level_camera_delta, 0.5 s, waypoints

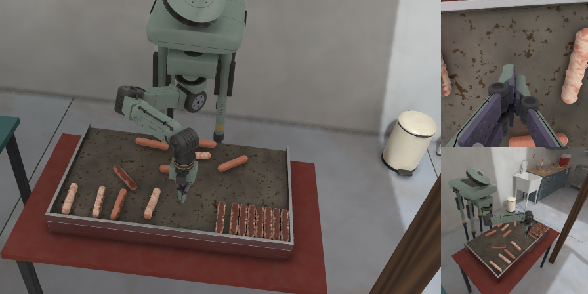R -26 1184 1033, 1 100 0, -99 1 14, 0. Base. Camera 1284, 6 68 73, 100 -9 0

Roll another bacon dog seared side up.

R400507515500505500501 B500500500
